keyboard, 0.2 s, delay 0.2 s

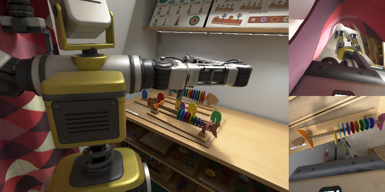R 208 334 796, -18 97 -18, 71 0 -70, 3. L -394 87 555, 0 100 0, 98 0 22, 110. Base. Camera 520, 1 38 92, 100 -3 0

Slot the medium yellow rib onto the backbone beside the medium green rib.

R> f2 x3
